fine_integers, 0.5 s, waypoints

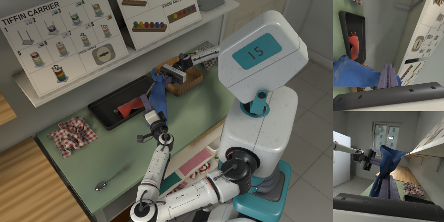R 519 -101 1005, 20 98 -2, 98 -20 0, 2. L 523 -7 1039, 73 -68 0, 23 25 94, 2. Base. Camera 51 764 1942, 29 -61 -74, -90 -43 0
51886,-10113,100521,-13736,-11225,-13403,235,52324,-681,103904,13236,8714,3678,169,0,0,0

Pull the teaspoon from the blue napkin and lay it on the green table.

52398,-8032,100522,-13795,-11234,-13390,0,52241,-768,103256,12496,9459,2577,0,0,-3,2
